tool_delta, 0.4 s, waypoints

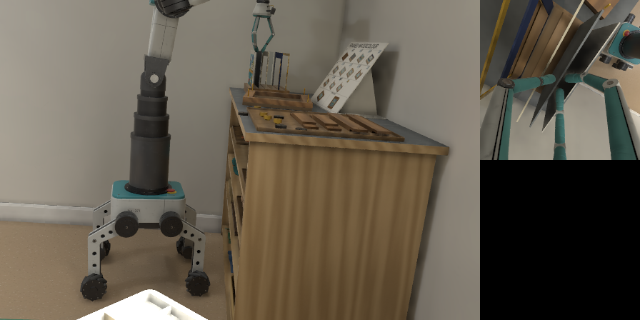R 87 16 2243, 0 100 0, -100 0 -6, 20, tips 0 -16 200, 14 8 200, -14 8 200. Base. Camera 1016, 2 23 97, 100 -8 0

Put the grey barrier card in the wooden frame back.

R500501508500500500500t500500500i500500499m500500500 B500500500
